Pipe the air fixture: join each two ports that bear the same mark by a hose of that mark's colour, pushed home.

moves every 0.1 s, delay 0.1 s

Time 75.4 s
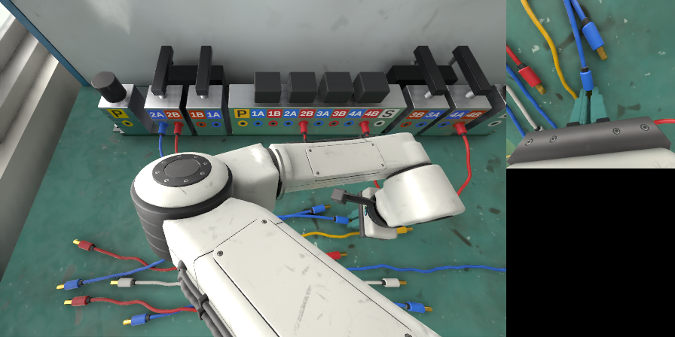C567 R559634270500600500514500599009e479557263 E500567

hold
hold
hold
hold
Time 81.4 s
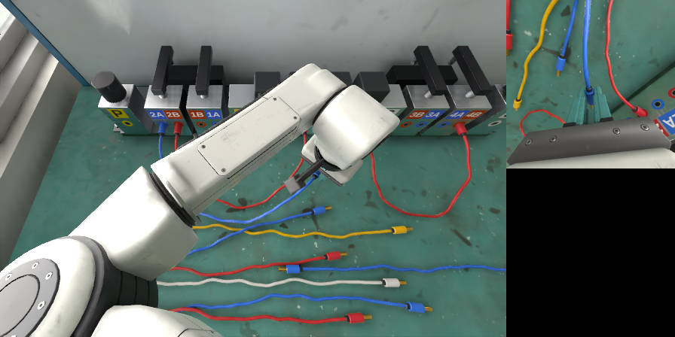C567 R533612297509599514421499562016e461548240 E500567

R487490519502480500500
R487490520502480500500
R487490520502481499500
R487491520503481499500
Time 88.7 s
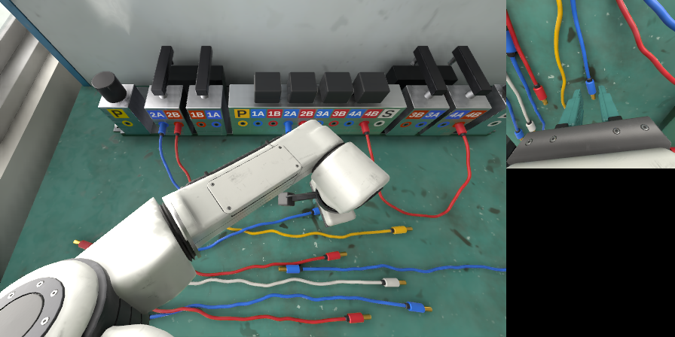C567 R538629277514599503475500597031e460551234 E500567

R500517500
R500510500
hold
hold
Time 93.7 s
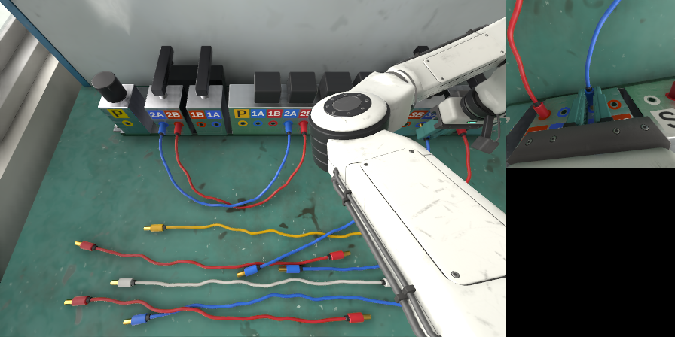C567 R608617324500599513400500500015e529563290 E500567

R500498515505500500500
R500498514505500500500
R500497517506500499500
R500497516506500499500
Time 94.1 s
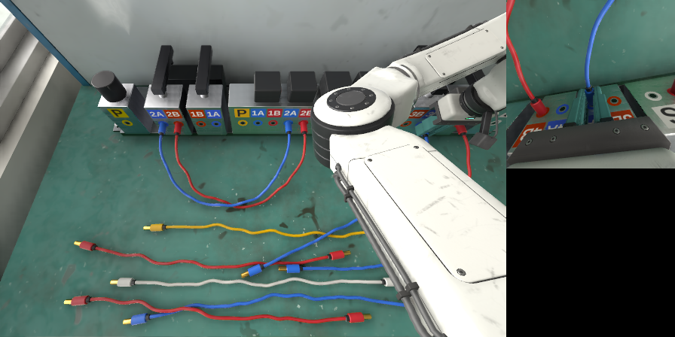C567 R608617327500599515400500500015e530561291 E500567

hold
hold
R500498506502500499500
R500499501499500499512
R500499500
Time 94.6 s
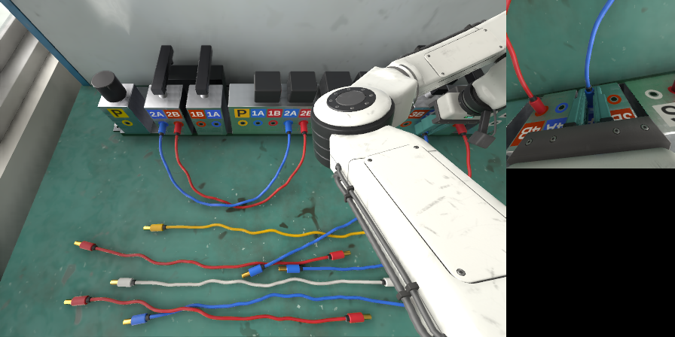C567 R608617327500599514400500500015e530562291 E500567

R500500500
R500500500
hold
hold
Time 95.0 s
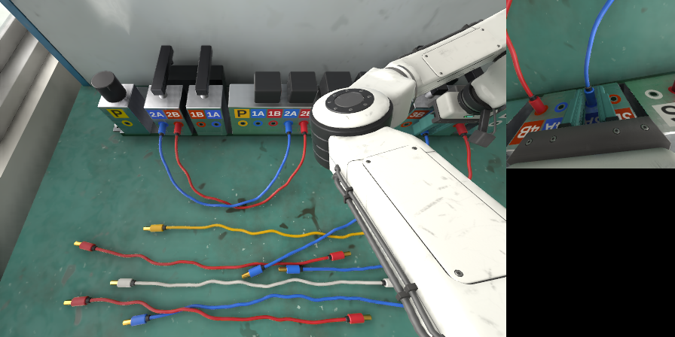C567 R608617327501599514400500500027e529562290 E500567

R500497499500500500503
R499487496
R496477491500501501500
R483480480500507502500e480492499
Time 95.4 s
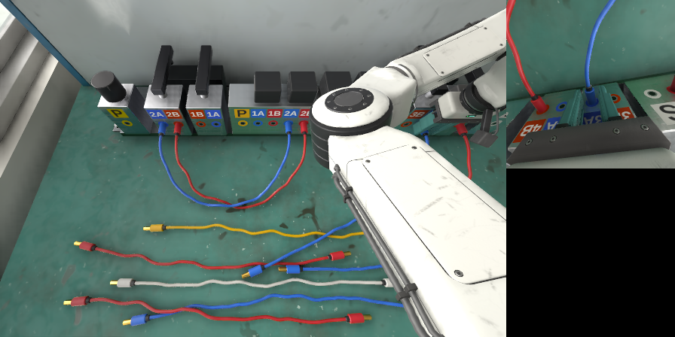C567 R607614325500599514400500501030e528560291 E500567

R469489470499512502500e465497492
R461498465499515503500e458502486
R459504463499517503500e456504482
R459507463499517503500e457503480
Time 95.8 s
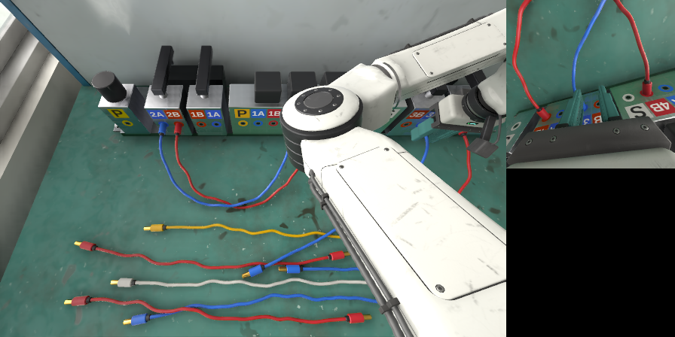C567 R595610313499599514402497518030e512560286 E500567

R458506463498517503500
R459506463498517503500
R458506463498517503500
R458506463498517503500e459492473
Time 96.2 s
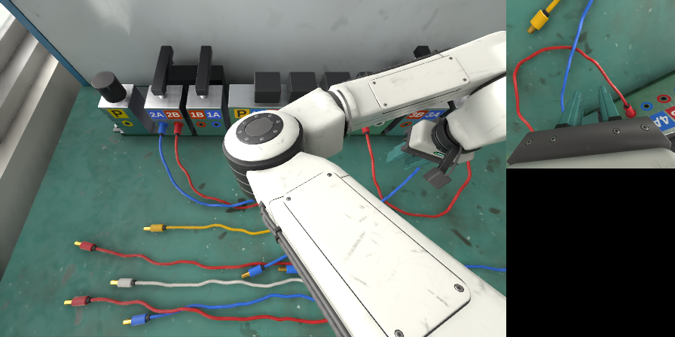C567 R577613298499599513409494542030e494561275 E500567

R458506463498517503500
R459506464499517503500
R459506464499517503500
R459506464498517503500
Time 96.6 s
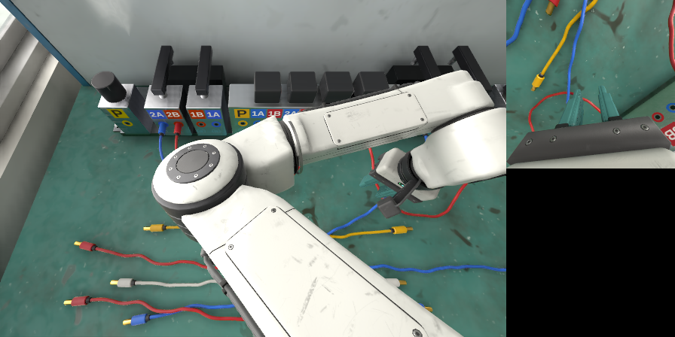C567 R560615283498599512423491563030e477556262 E500567

R458506463498517503500
R458506464498517503500
R459506464498517503500e468469456
R460506464498516503500
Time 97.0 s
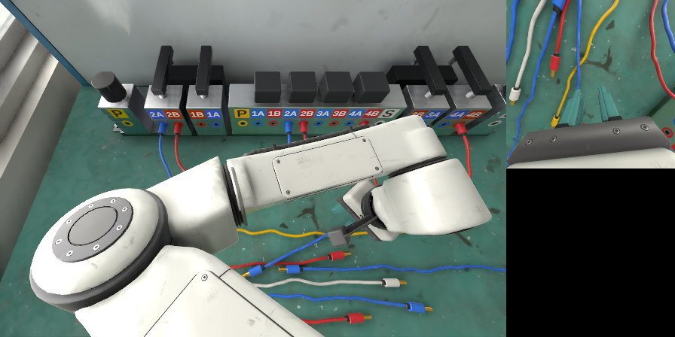C567 R540619266497599510444490582030e462546243 E500567

R462508467499515502500e477474448
R473515477499511501500e485496452
R485520488499506501500e494509470
R495515496
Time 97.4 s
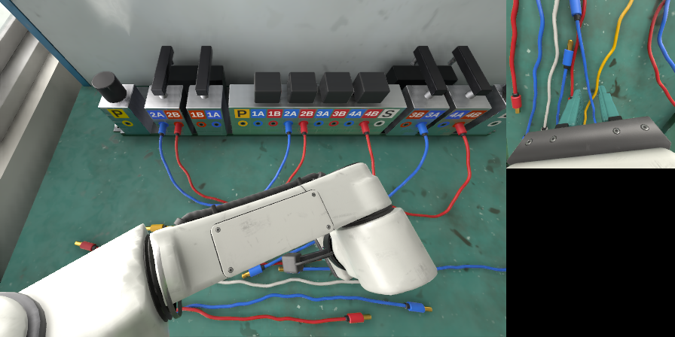C567 R529623256496599510457490590030e456542225 E500567

hold
R500500499500500500500
hold
hold
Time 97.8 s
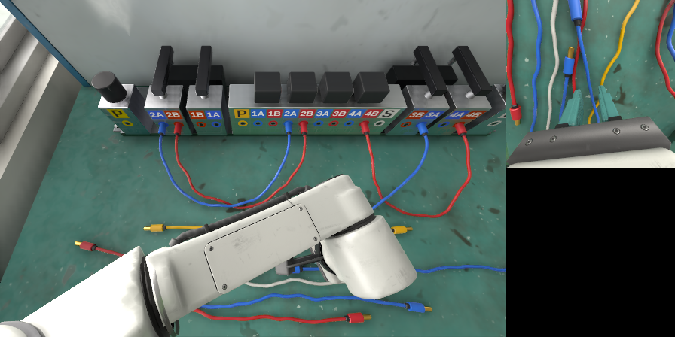C567 R528626255496599509458490590030e456542224 E500567

R500500501500500500485
hold
R498504500498500499500
R496508498495501498500
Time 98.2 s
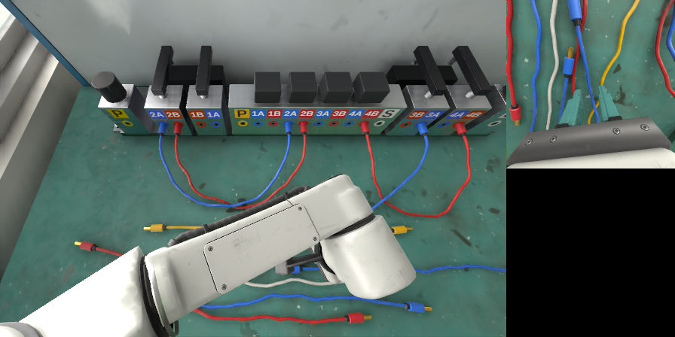C567 R528627255497600508458491590030e456542224 E500567

R495513498494501497500
R495516499494501497500
R496516499
R499513499498500500500
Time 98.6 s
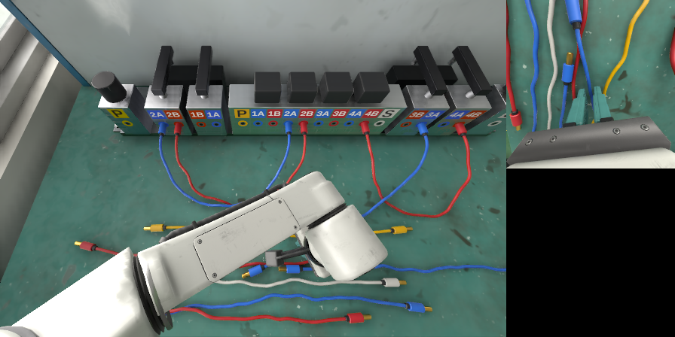C567 R526633255500600501460499591015e456543224 E500567

R500508500
hold
hold
R500500500500500500492
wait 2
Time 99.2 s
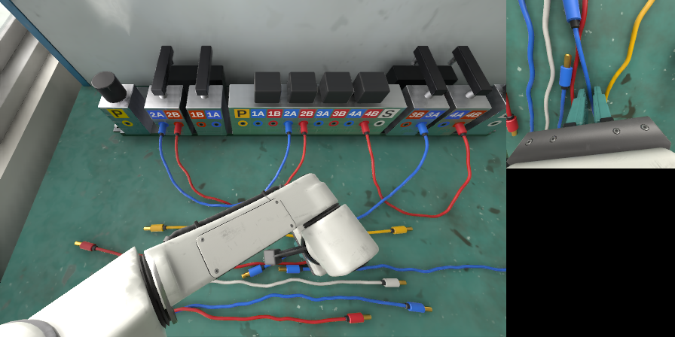C567 R526635255500600500459500591015e456544224 E500567

hold
hold
hold
R499499500
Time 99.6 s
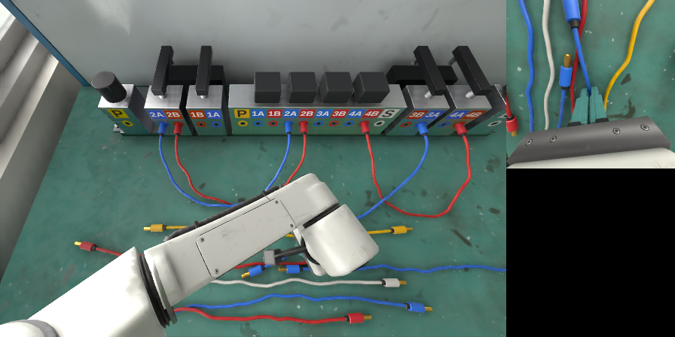C567 R526635255500600500459500591006e456544224 E500567

R496495503
R493492508
R487492514
R482494518
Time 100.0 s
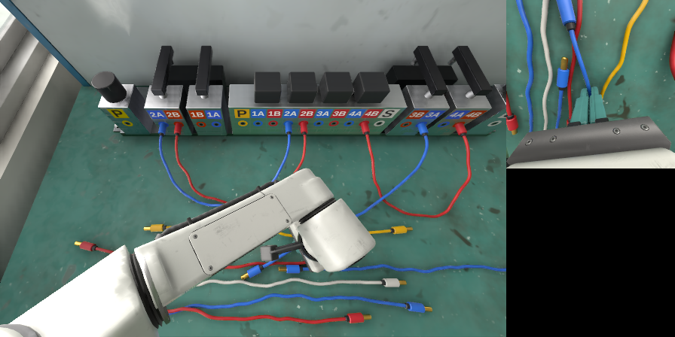C567 R523632258500600500459500591006e455540224 E500567

R478497521e497498487
R477499523e497504484
R479502521
R482504518
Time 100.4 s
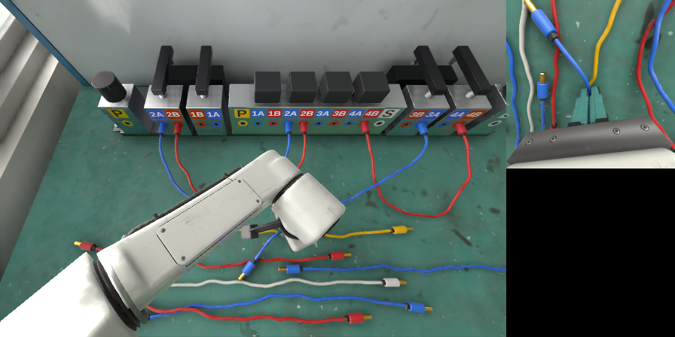C567 R514632267500600500459500591006e454539220 E500567

R488506512
R492507507500500500509
R496505503
hold
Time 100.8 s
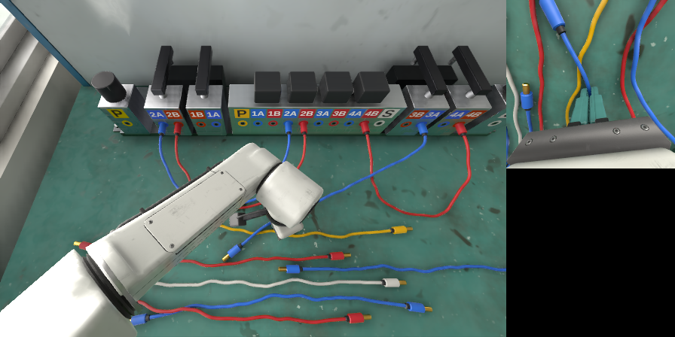C567 R510634271500600500459500591006e454540221 E500567

R500500499
R501498499
R501491499
R501483500501500500515
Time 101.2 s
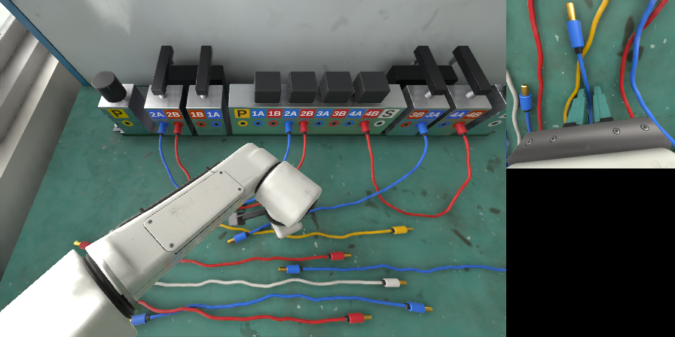C567 R510633271500600500459500591015e454539221 E500567

R500479500e498495491
R500481500500500500500e499503488
R500488500e500504492
Re500501497
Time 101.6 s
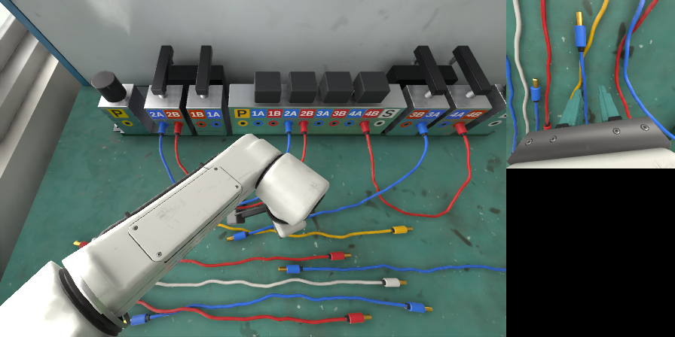C567 R510626271500600500459500591030e454538217 E500567

hold
hold
hold
R500486500
R498474499501501500500
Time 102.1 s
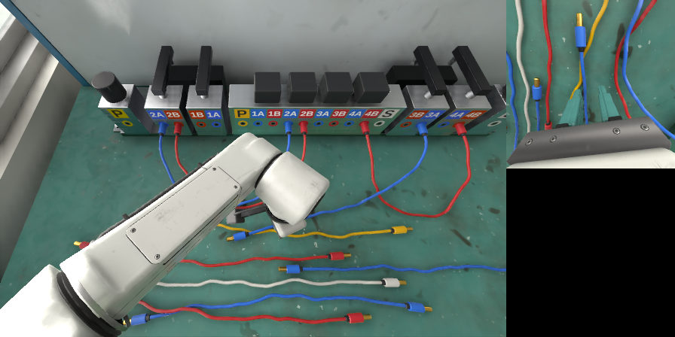C567 R510624271500600500459500591030e454537217 E500567

R485473494503505500500
R470481489506510501500
R459495485509514501500
R456508484510516502500
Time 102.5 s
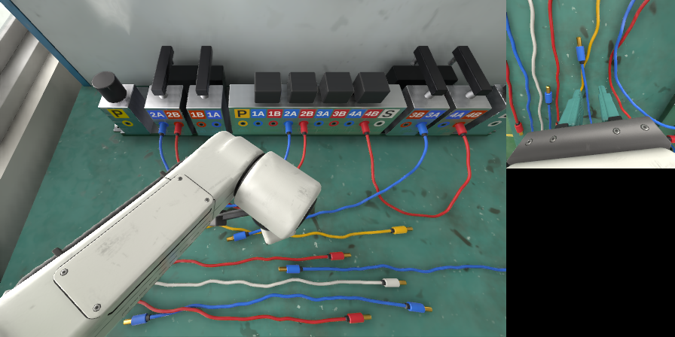C567 R499616267500600508472492596030e452528201 E500567

R454515484510516503500
R456516485509515503500
R465515488507512503500
R476514492505508502500
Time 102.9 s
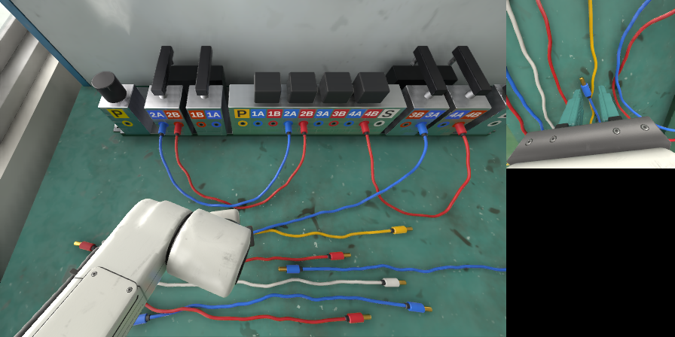C567 R482623261499598521492479597030e456525181 E500567

R488509497503504501500
hold
R500500500
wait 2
R500500500500500500490
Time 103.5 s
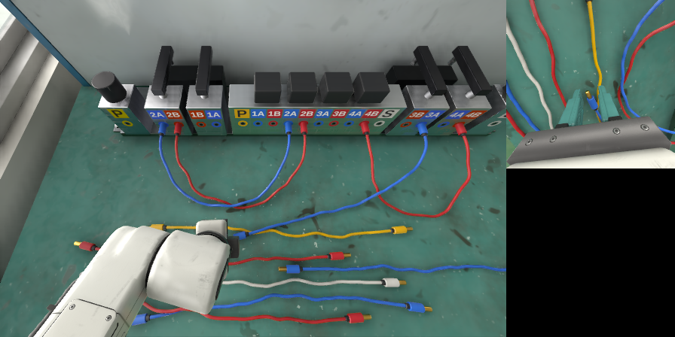C567 R478625260499597524496476597030e456526179 E500567

hold
R501501500498498499500
R502503500495496499500
R503504500493494499500
R503505499492492499500
R503507499491491498500
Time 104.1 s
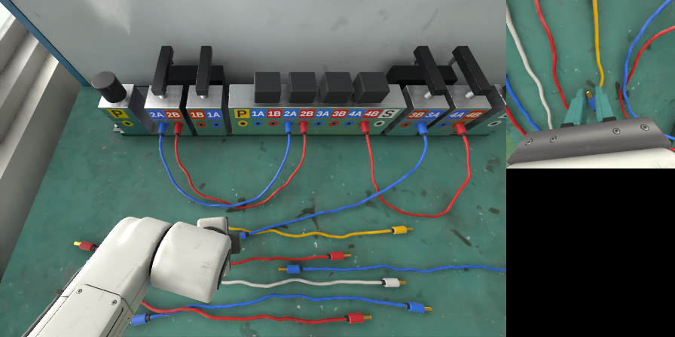C567 R479626260499599516489484598020e455527184 E500567

R503509499490491498500
R504510499491492499500
R503511499493493500500
R502512499495496500500
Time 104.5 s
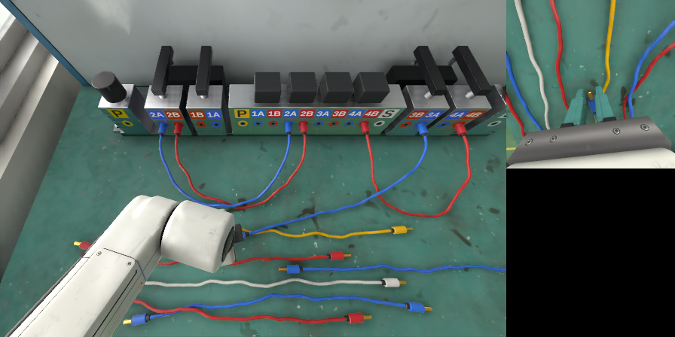C567 R481630259500600503477497597020e453531192 E500567

R501513500497498500500
R501509500
hold
hold
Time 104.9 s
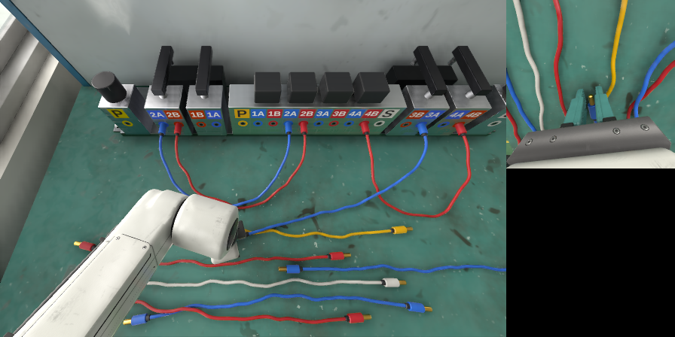C567 R481635259500600500474500597020e453533194 E500567

R500499500500500500487
hold
hold
hold
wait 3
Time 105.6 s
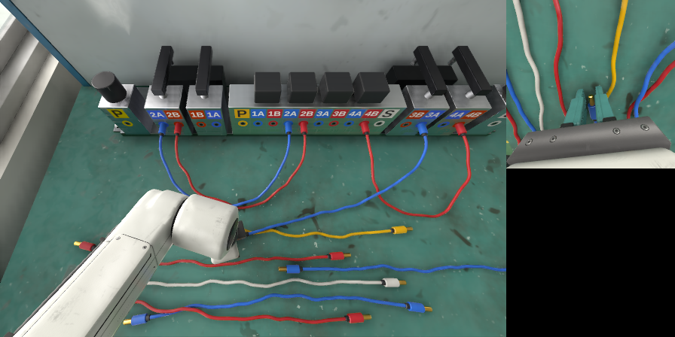C567 R481635259500600500474500597017e453533194 E500567

hold
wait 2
R500499499
R499495497
R497490493
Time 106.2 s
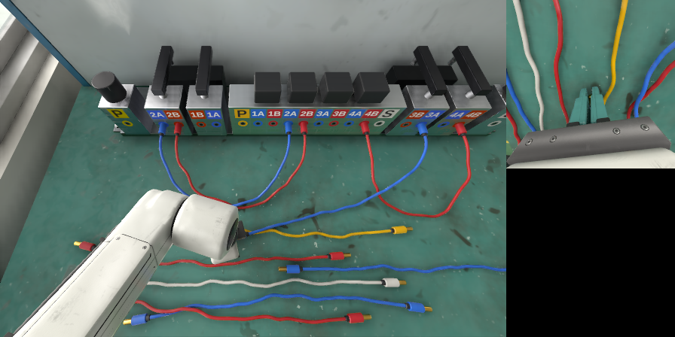C567 R481634259500600500474500597009e453533194 E500567

R494492487
R493498483
R495505486
R497508492500500500511
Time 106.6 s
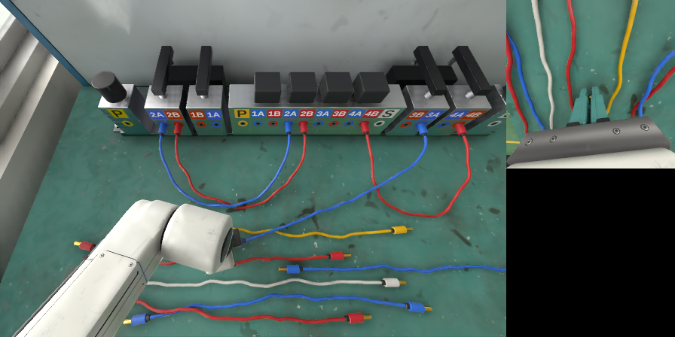C567 R479632254500600500474500597009e454530188 E500567

R499506497
hold
R500500500
hold
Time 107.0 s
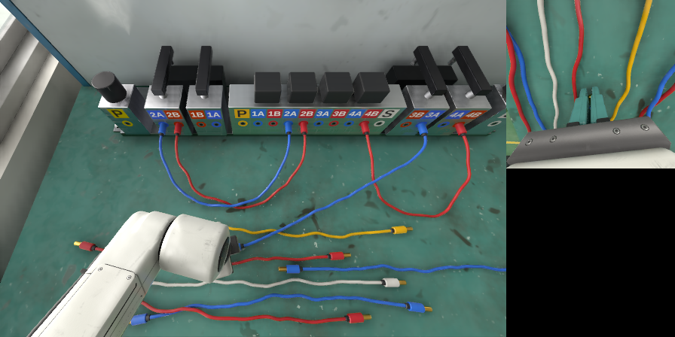C567 R478634253500600500474500597016e454531187 E500567

hold
R501499500
R500491500
R500483500500500500510
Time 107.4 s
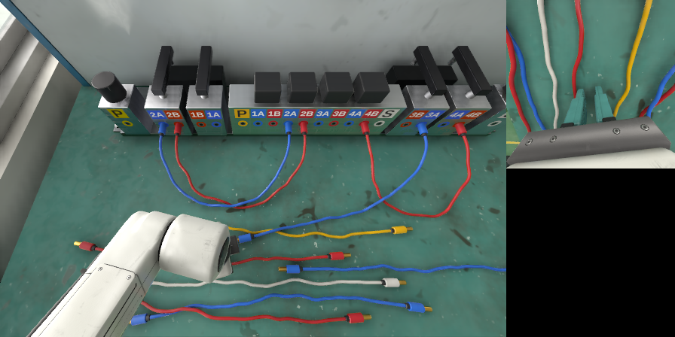C567 R478634253500600500474500597020e454530187 E500567

R500479500
R500481500e499483497
R500488499
hold
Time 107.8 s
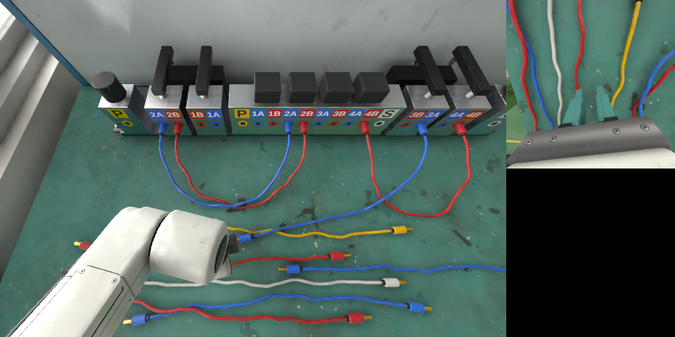C567 R478626253500600500474500597030e454524186 E500567

R500499500
hold
hold
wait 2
R501486500
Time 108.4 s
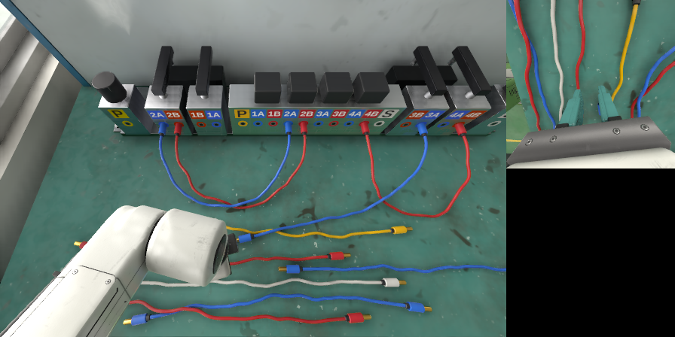C567 R478626253500600500474500597030e454524186 E500567

R503472500502501500500
R511468502508502501500
R520476505514504501500
R526488506517505502500
